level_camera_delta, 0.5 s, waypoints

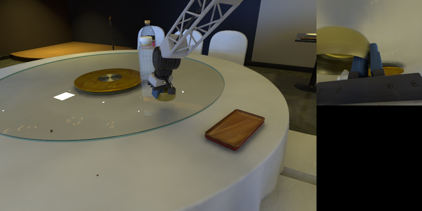R -17 385 918, -24 94 26, -79 -3 -62, 8. Camera 490, -1 44 90, 100 3 0

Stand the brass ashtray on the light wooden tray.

R664500395500526499492
